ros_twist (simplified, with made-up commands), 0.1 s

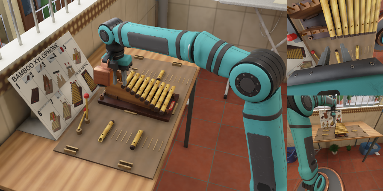R 662 -396 942, -8 1 -100, -98 20 8, 32. Camera 432 609 1646, 10 -79 -60, -99 -13 0

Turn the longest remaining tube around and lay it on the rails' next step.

twist: {linear: {x: 0.054, y: 0.218, z: -0.097}, angular: {x: -0.08, y: -0.42, z: 0.00}}
gripper: {position: 0.032}
